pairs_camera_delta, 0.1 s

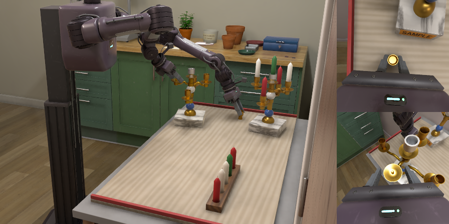R 37 -162 1886, 58 54 61, 55 29 -79, 67. L 366 0 1988, 44 90 9, -45 30 -84, 27. Base. Camera 729, 1 -94 -34

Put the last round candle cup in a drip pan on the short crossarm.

R: position x=-5 y=-11 z=-11 rotation rx=+0.0 ry=+0.1 rz=-0.1 | L: position x=-2 y=-17 z=-5 rotation rx=+0.0 ry=+0.9 rz=+0.3 grip=-10 | base forward=+0 left=+0 turn_left=+0.0
